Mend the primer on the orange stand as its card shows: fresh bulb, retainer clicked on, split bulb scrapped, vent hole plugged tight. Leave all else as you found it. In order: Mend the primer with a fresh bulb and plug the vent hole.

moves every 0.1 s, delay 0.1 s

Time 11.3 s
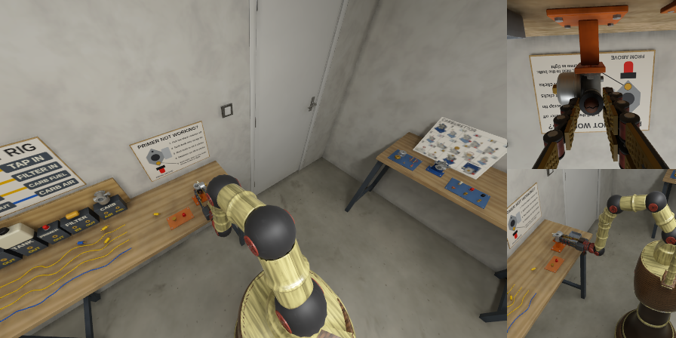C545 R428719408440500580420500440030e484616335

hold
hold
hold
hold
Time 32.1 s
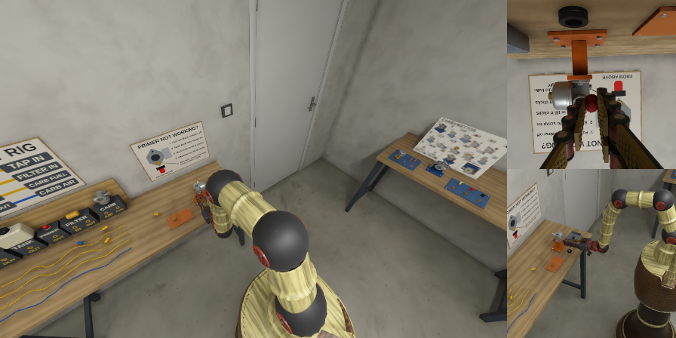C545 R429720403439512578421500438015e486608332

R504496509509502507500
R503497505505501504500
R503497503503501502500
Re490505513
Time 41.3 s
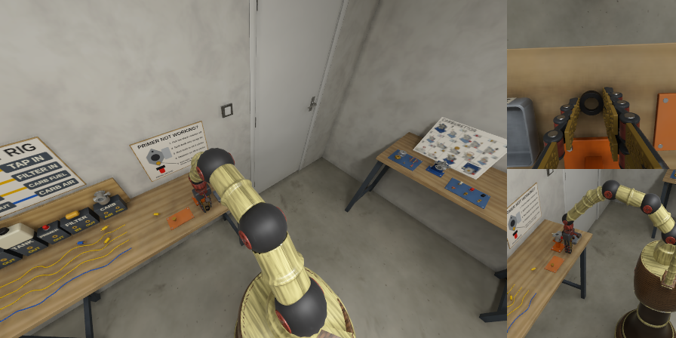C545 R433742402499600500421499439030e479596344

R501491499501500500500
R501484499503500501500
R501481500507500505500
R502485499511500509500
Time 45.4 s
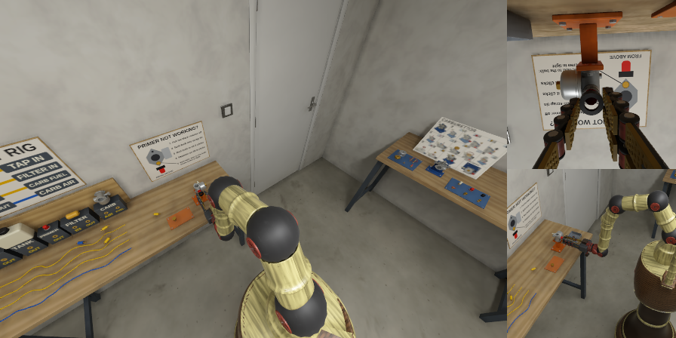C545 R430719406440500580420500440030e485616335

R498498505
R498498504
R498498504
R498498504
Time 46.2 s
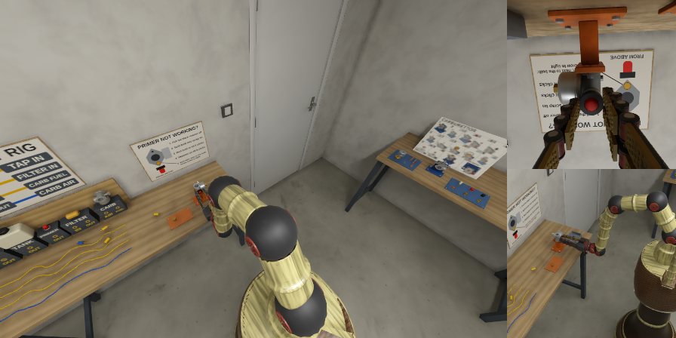C545 R427719410440500580420500440030e484617336

R498498504
R496498506
R495498508
R494498510
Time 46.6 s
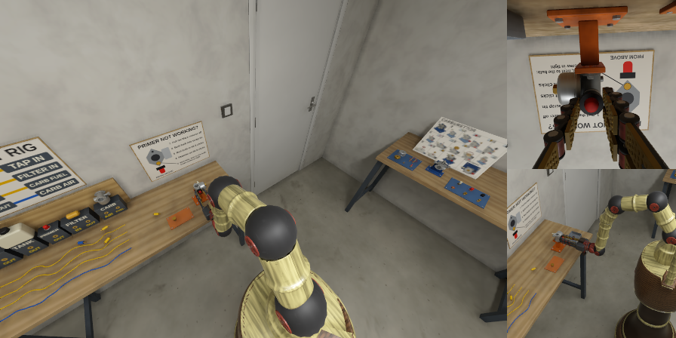C545 R426719411440500580420500440030e483617337

R492497512
R501499501
hold
hold
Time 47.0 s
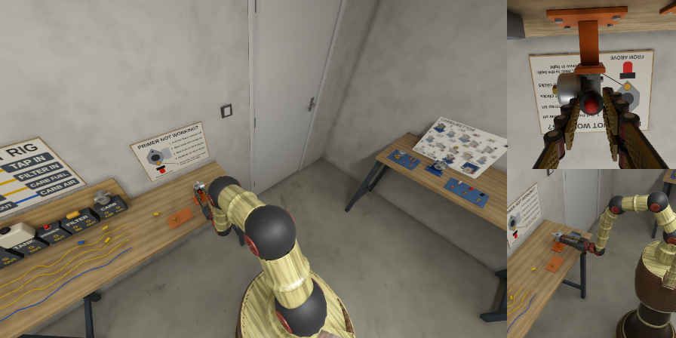C545 R426719412439499580420500439030e483618337

R500498501
hold
hold
R502497499
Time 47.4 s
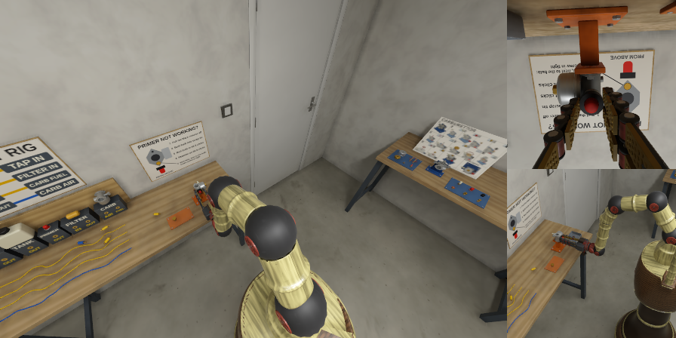C545 R426719411440499580420500440030e484617336

R503497497
hold
hold
R502497499
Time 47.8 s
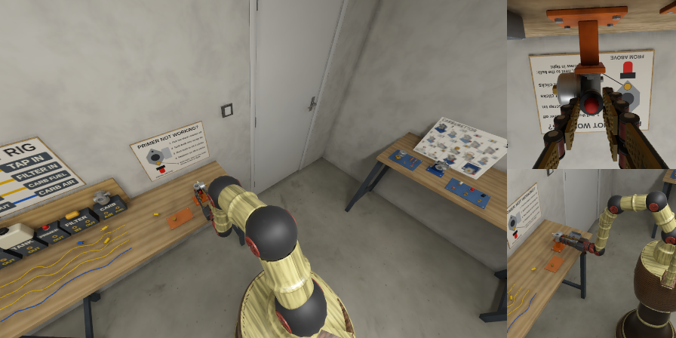C545 R427719410440500580420500440030e485616335

hold
hold
hold
R502497498500500500510
R502497498500500500509
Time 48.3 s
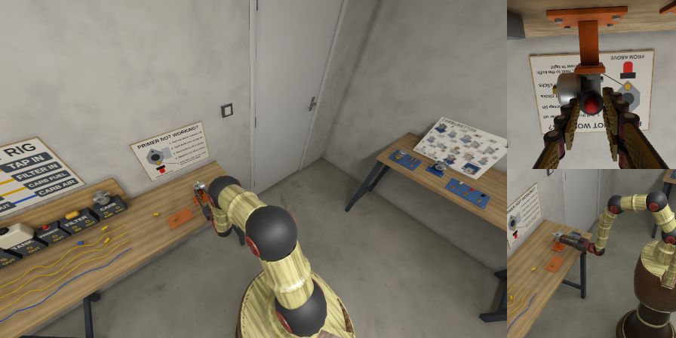C545 R427719410440500580420500440030e485616335

hold
hold
hold
hold
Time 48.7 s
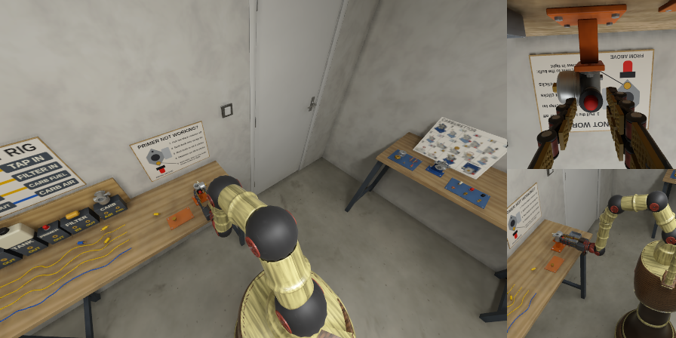C545 R427718410440500580420500440039e484616336

R503499498
R508499491
R512499483499500499494
R512500476496499497500
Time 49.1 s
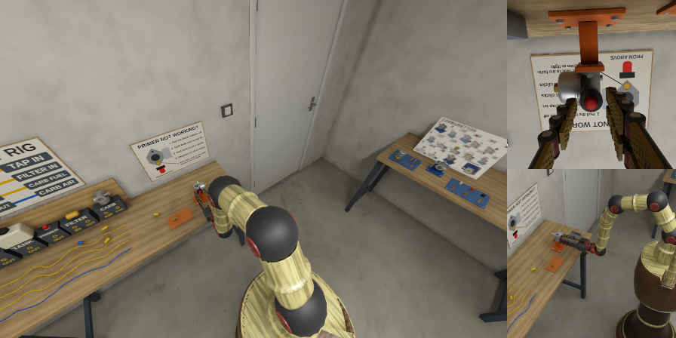C545 R429719406440501580420500440036e485615334

R506500474492498494500
R498501475489497491500
R492502479486496489500
R489503481485495488500
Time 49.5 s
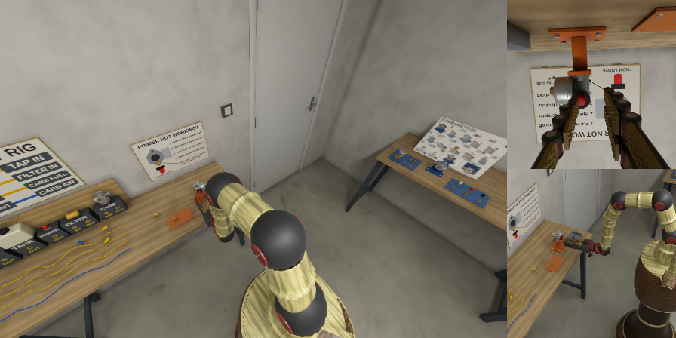C545 R429720397438519576423500437033e485604329

R488502482485495487500
R488502482485496487500
R487500483485496487500
R486500485485496487500
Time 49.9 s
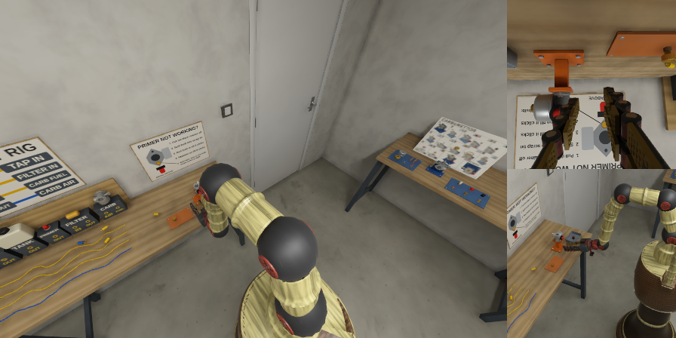C545 R424721390439541568426501433033e485593325

R484499489485496487500
R482499492485497486500
R480498494485497486500
R478498496485497486500
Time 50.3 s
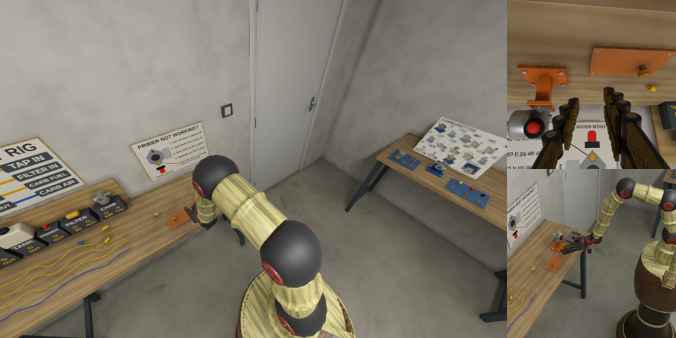C545 R416722386448567552430501429033e484580320

R479499498486497486500
R480500499487497486500
R481500497488497487500
R484499496490497491500
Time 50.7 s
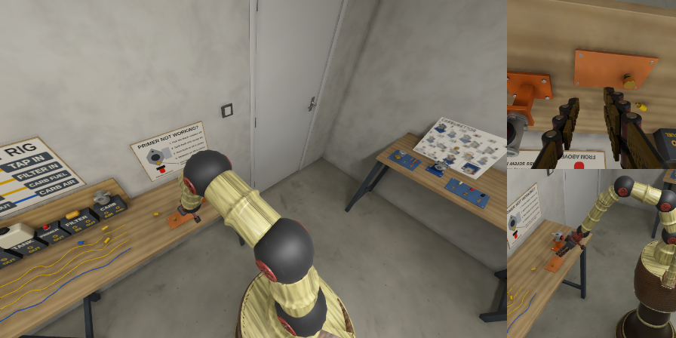C545 R409723385459583538433501426033e481577320

R490500496492498493500
R495501497495499494500
R495501498496500494500
R492502497495499494500
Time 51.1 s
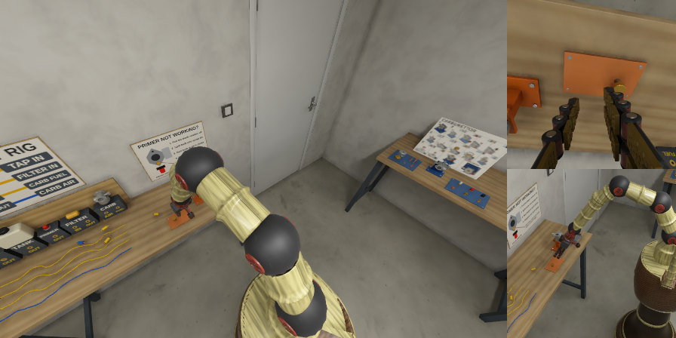C545 R405724384468590529435501424033e477577322

R487503496491498491500
R483505494489497487500
R481507493488497485500
R482507492488498486500
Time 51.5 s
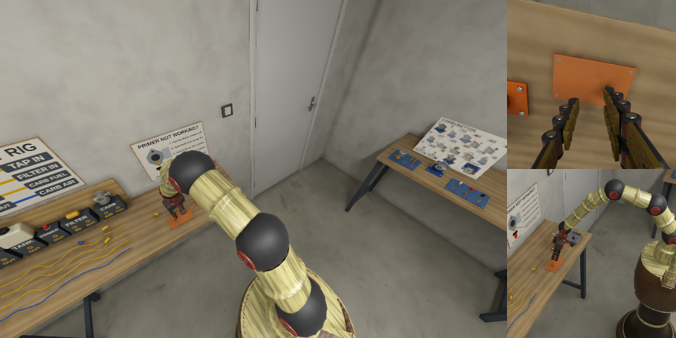C545 R397726382484598514437501422033e468584325

R486505493489498488500
R490503495492498491500
R494502496495499494500
R497501497497499496500
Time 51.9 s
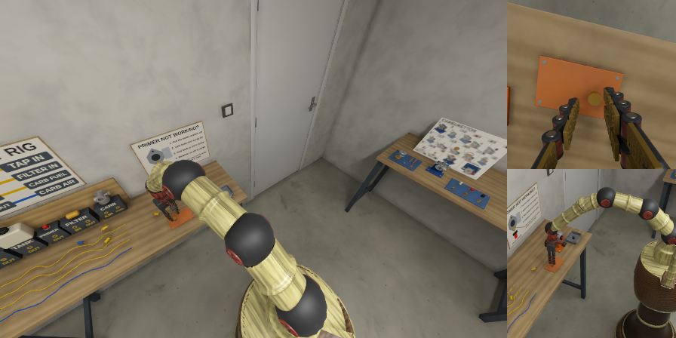C545 R393729379498600502439501421033e461594327

R499499498498499498500
R500499499
hold
Re490500508
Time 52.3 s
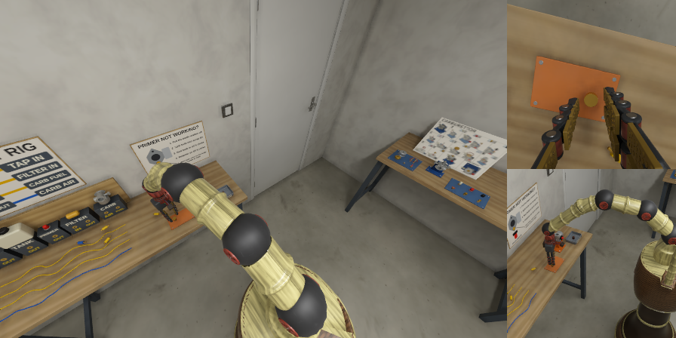C545 R392729379500600500440500420033e460596328

Re490500507
Re490500507
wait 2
R501500500
R500506502500501500500
R498513504
R499517503
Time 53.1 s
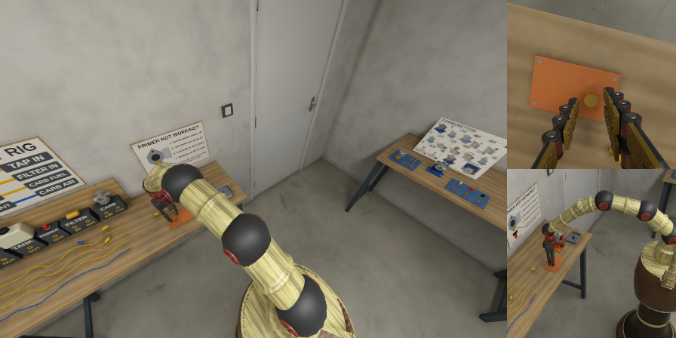C545 R391732380501600500439500421033e459599329

R500516502500500501482
R502510500
R502503499
R501498499500500500500
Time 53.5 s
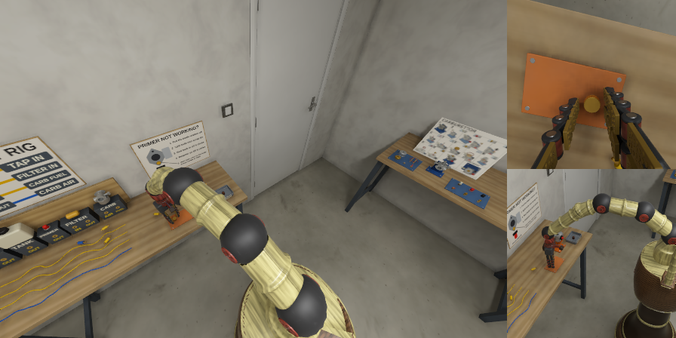C545 R391737380500600500439500421033e458602330

R501498499
hold
hold
hold
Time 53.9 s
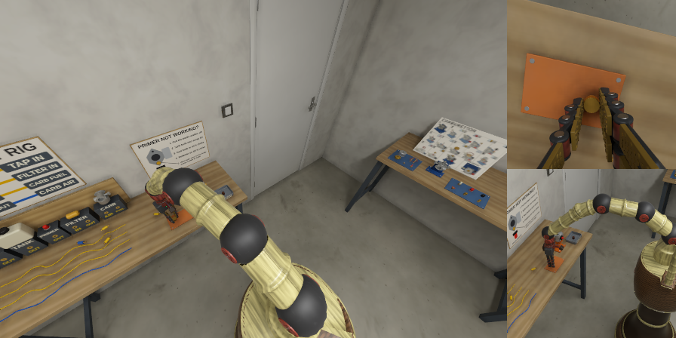C545 R391737380500600500439500421020e458602330

R501499500500500500493
R501499500500500500504
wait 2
R502494500
R502488500
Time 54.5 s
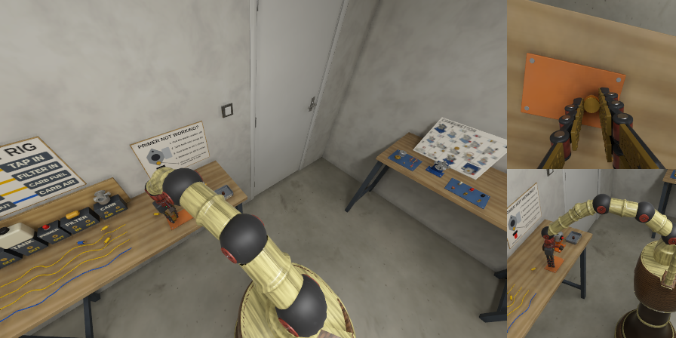C545 R391737380501600500439500421020e457602330

R503478501
R506473504500501500500
R516469515500504500500
R526468527500506500500
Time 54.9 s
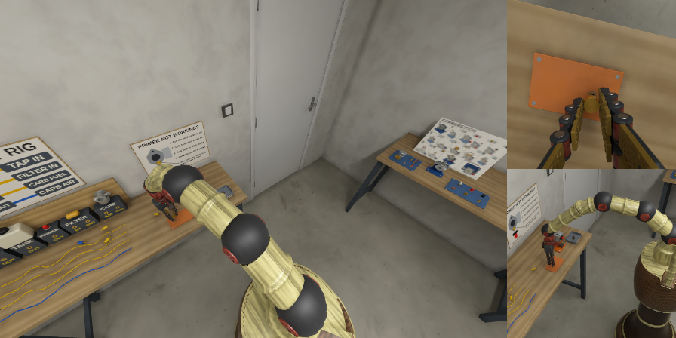C545 R392729382500600500438500421020e461596330

R532466535499507500500
R532465535499507500500
R530464533500507500500
R529463532501507500500
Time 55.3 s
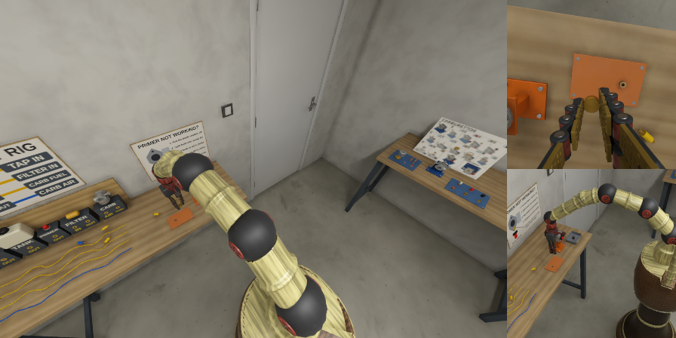C545 R403716395500600499431499428020e470588334

R530466533501507499500
R532472535500507499500
R530482533500506499500
R526491529500506500500
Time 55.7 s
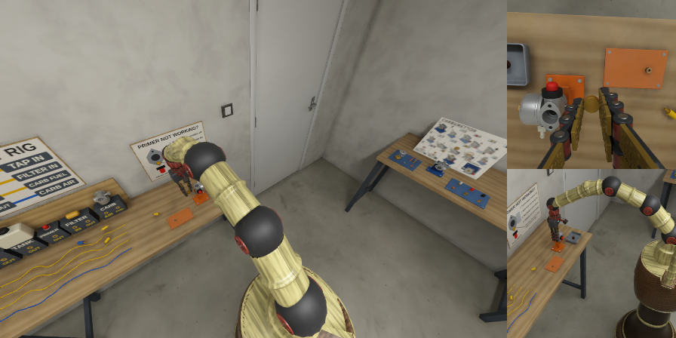C545 R415704409500600500424500435020e477585340

R519497520500504500500
R512499511500503500500
R507499504
R504498502
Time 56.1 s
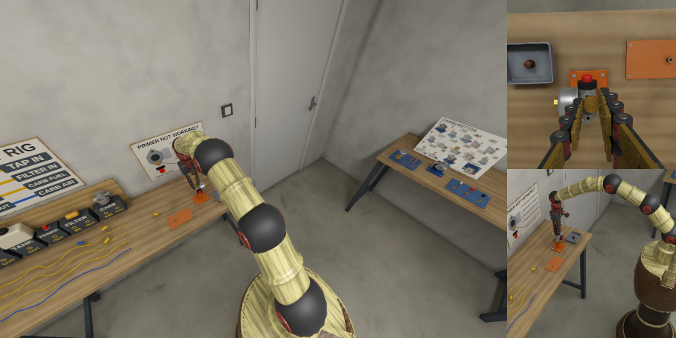C545 R421704416500600499421500439020e480586342

hold
hold
hold
R502499500
R502501501
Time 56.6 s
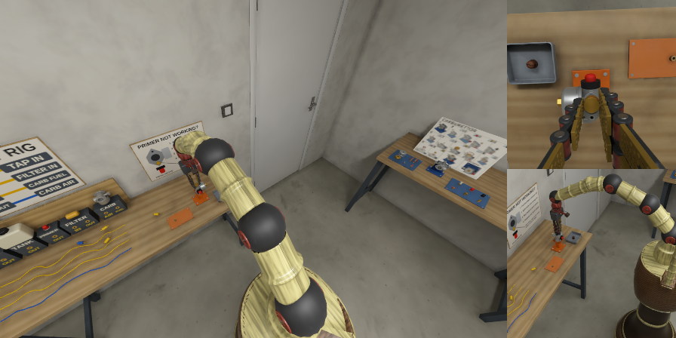C545 R421704417500600500421500439020e480586342

R502503501
R502504500
R502503499
R502503499
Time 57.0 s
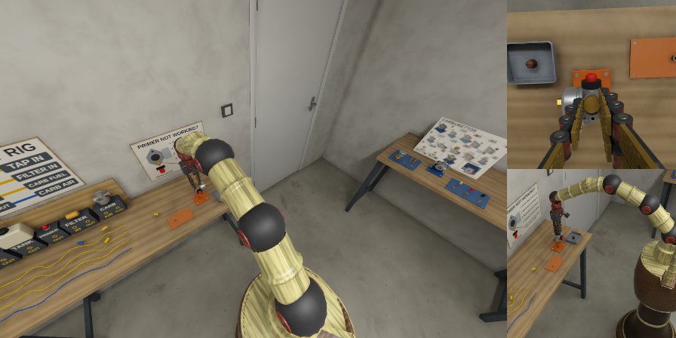C545 R422705417500600499421500439020e480587343

R502503500
R502503500
R501503500
R502498500
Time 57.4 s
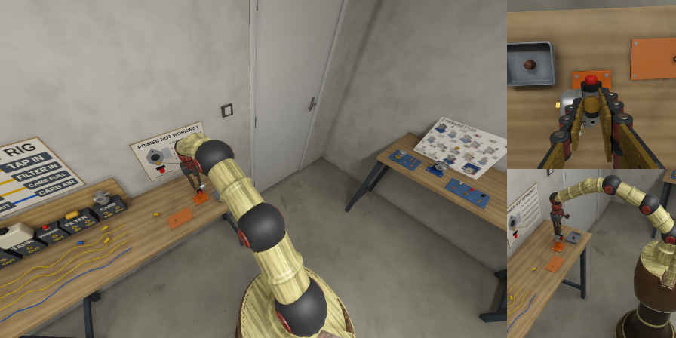C545 R422707417500600500421500439020e479588344

hold
hold
hold
hold
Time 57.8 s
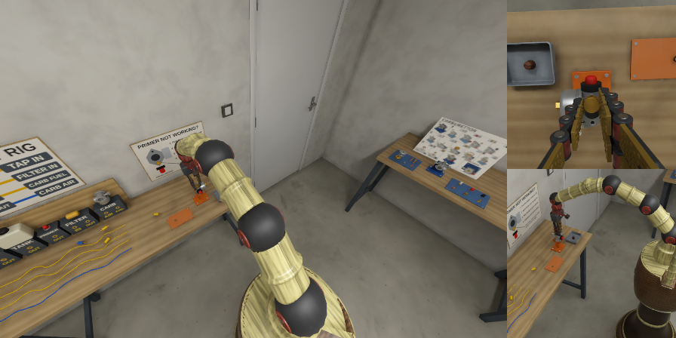C545 R422707417500600499421500439020e480588344

hold
R501499501500523500500
R501499501500546500500
R501499501500559500500
R501499501501560500500
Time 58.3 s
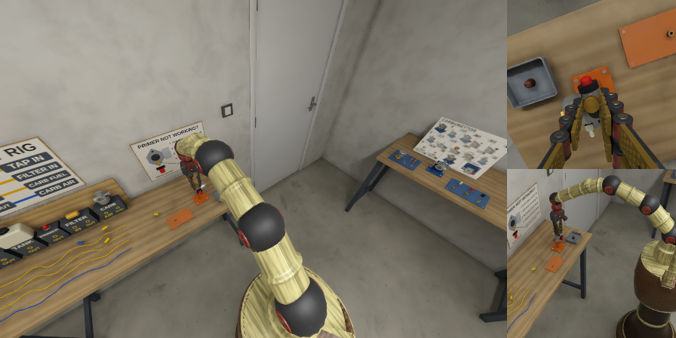C545 R422707417500600499401500485020e479588344

R501499501501560500500
R501499501501560500500
R501499501500560500500
R501499501501560500500
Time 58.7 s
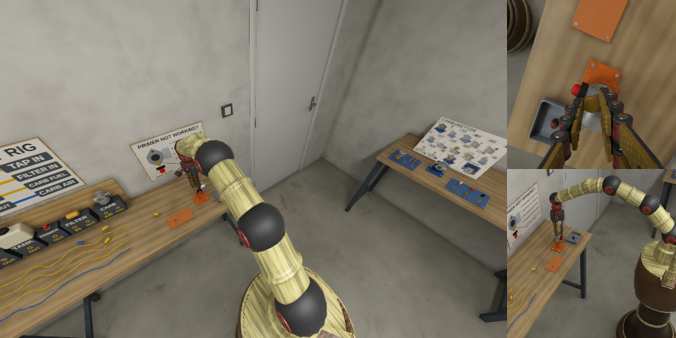C545 R422707418501600499416501555020e479588344

R501499501501560500500
R501499501501561500500
R501499501500561500500
R501499501500560500500
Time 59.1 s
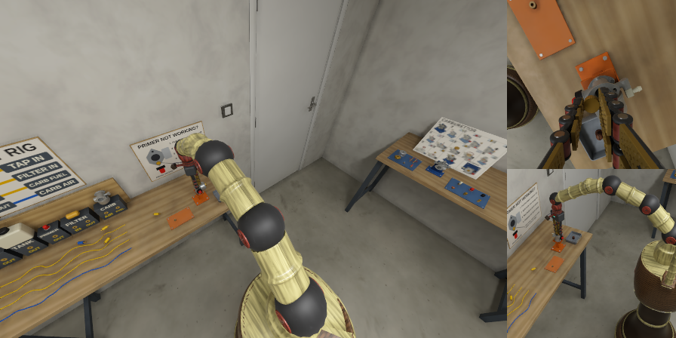C545 R422707417501600499495501600020e479589344

R501499501501560500500
R501499502501556500500
R501499502501537500500
R501499502501516500500
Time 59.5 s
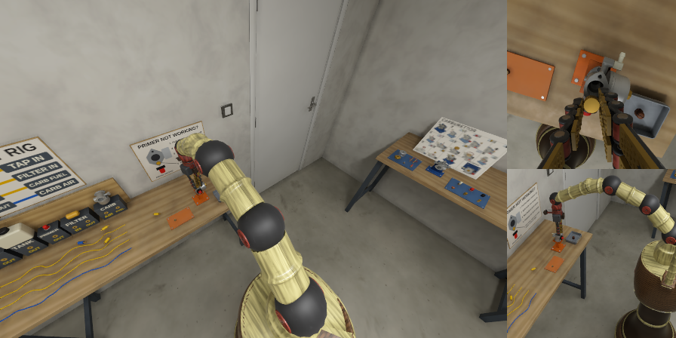C545 R422707417500600498562501579020e479589345

hold
hold
R502498500500500500500
hold
hold
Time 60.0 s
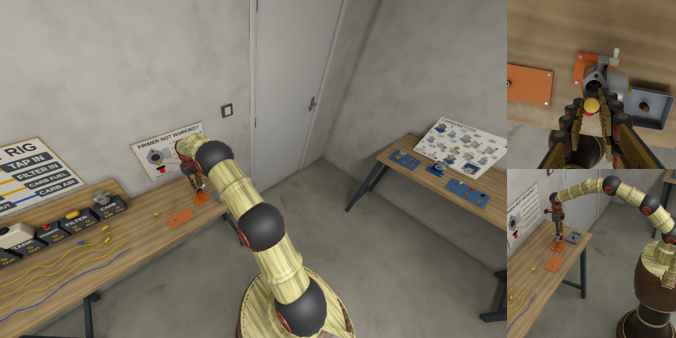C545 R422707417501600498564501577020e479589344

hold
R502498499
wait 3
R502498499500500500510
R502498499500500500507
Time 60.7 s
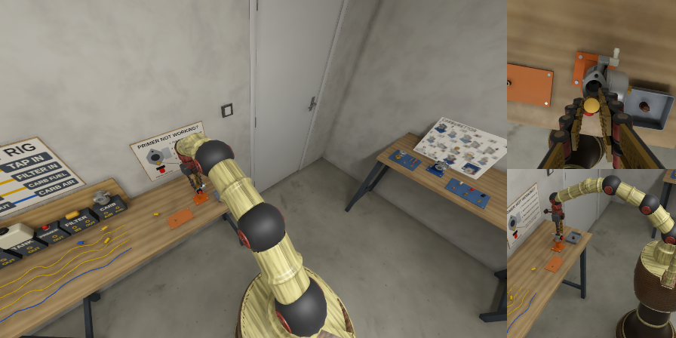C545 R422707417501600498564501577020e480588343

hold
hold
hold
hold
hold
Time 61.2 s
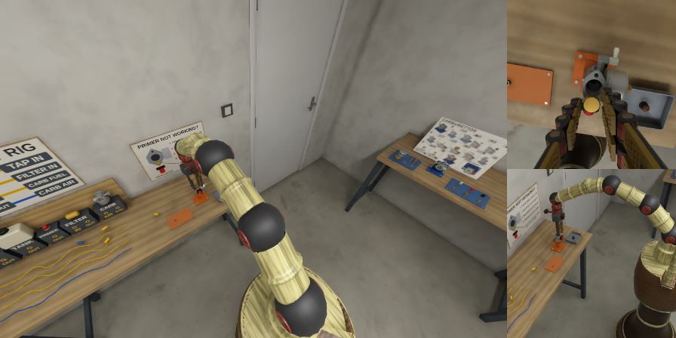C545 R422707417501600498564501577027e479588343

R501499501501485501500
R501499502501463501500
R501499501501447500500
R501498501500441500500
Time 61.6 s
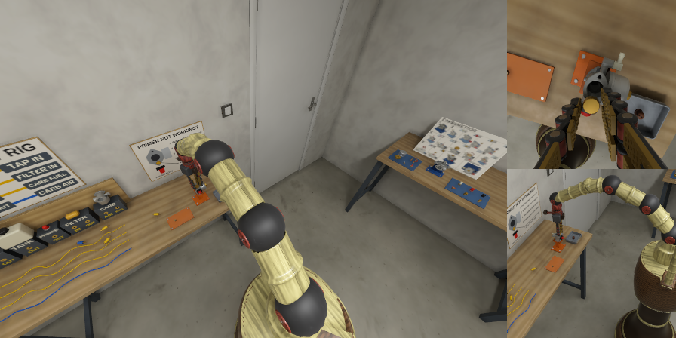C545 R422707417500600499536501593027e479588343

R501499500500440500500
R502498500500441501500
R502498499500441500500
R502498499500440500500
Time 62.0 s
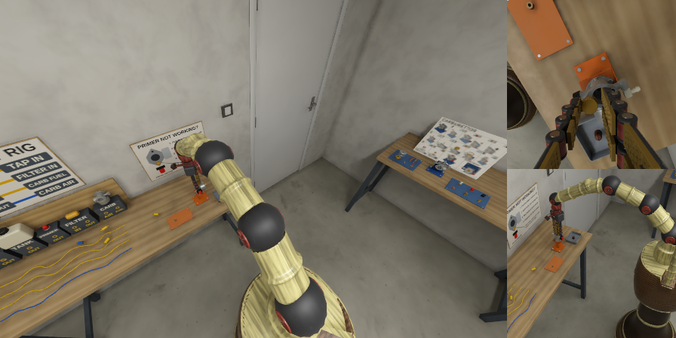C545 R422708417500600500456501590027e480588343

R501499499500440500500
R502499499500441500500
R502498500500441500500
R502498500500441500500
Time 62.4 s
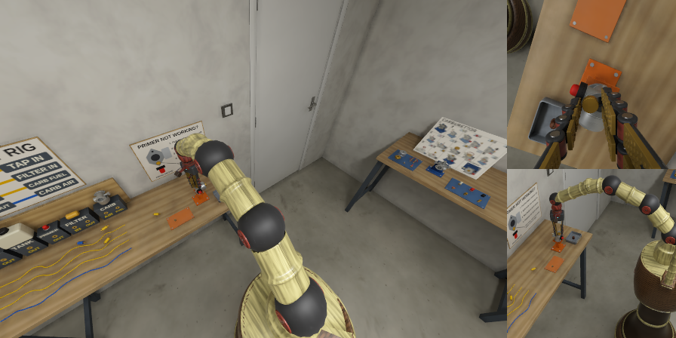C545 R422708417501600500404501527027e479588343

R502498500500440500500
R502498499500440500500
R501498499500441500500
R501498499500441500500
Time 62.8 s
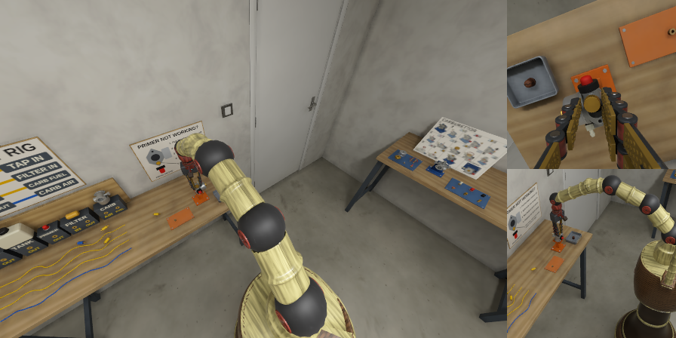C545 R422708417501600500410501456027e479588343

R501498500500441500500
R502498500500440500500
R502498500500440500500
R502498499500441500500
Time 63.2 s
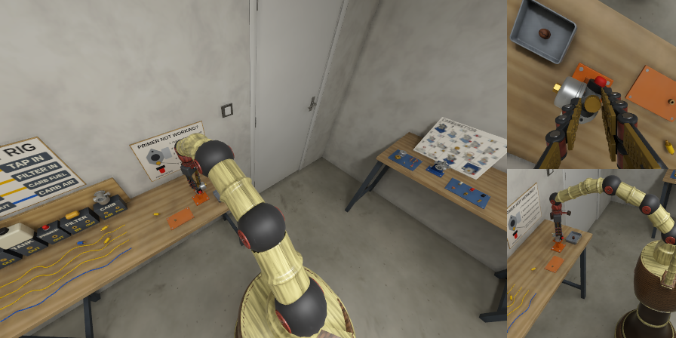C545 R422707417500600500483500401027e480588343

R501498499500441500500
R501498499500441500500
R502499500500440500500
R502498500500440500500
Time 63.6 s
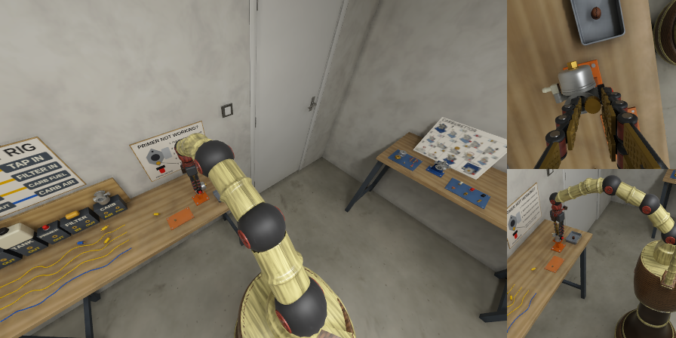C545 R422707417500600500561500421027e479588343

R502498500500441501500
R501498499500441501500
R502498499500441500500
R502498499500441500500
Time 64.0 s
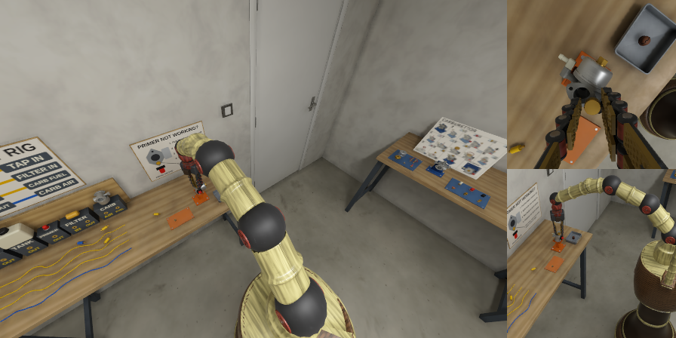C545 R422708417500600499600500492027e480588343

R501498500500455500500
R501498500500477500500
hold
R502498499500500500487
